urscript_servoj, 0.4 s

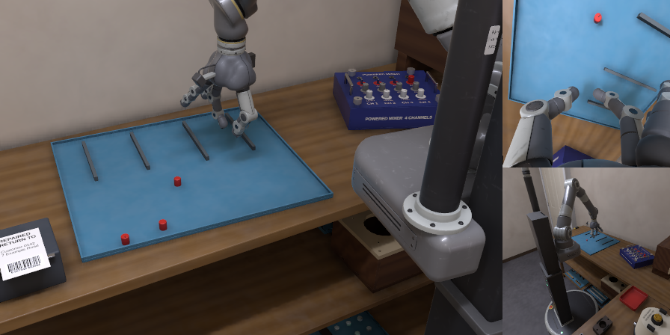R joints -40 34 -13 107 1 44 -15, 529 266 921, 4 2 -100, 91 40 4, 25, tips 0 -25 175, 30 124 157, 0 23 178, -30 124 157. Torso joints 788. Base. Camera -567 599 1549, 79 -28 -55, -33 -94 0
servoj([-0.7017, 0.5971, -0.2293, 1.8648, 0.0104, 0.7665, -0.2626])
rq_move(213)
set_thumb([0.000, -0.025, 0.175])
set_index([0.030, 0.124, 0.157])
set_middle([0.000, 0.023, 0.178])
set_ring([-0.030, 0.124, 0.157])
set_torso([0.788])
set_base([0.000, 0.000, 0.0000])

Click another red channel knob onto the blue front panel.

servoj([-0.8718, 0.6980, -0.2116, 1.7231, -0.0181, 0.8152, -0.0847])
set_base([0.000, 0.000, 0.0002])
